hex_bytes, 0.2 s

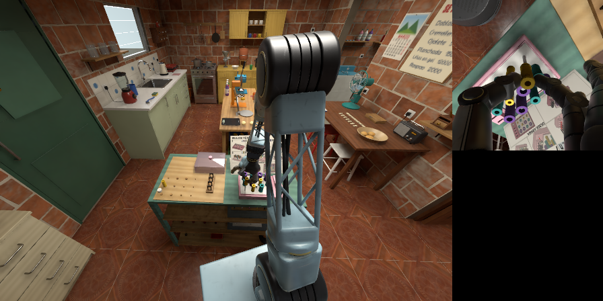R 127 727 589, -5 100 8, -68 -9 73, 16, tips 0 -21 176, 30 95 176, 0 18 177, -30 94 176. Base. Head -15 41. Camera 1765, 0 65 76, 100 0 0

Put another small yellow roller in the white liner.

7F27FD80D800800800FE0800800800800800800800800800800800800800800800800800
